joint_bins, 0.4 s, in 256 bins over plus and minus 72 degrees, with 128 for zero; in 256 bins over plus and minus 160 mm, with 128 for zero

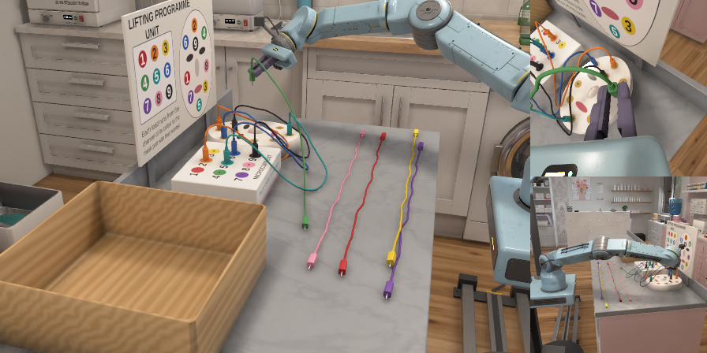R joints 44 68 51 49 -4 66 79, 780 -193 170, 56 66 -50, 76 -65 1, 11. Torso joints 507. Base. Camera 341 1142 554, 26 -86 -44, -96 -29 0

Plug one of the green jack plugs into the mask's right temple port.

118 133 126 118 129 127 130 0 128 128 128 128
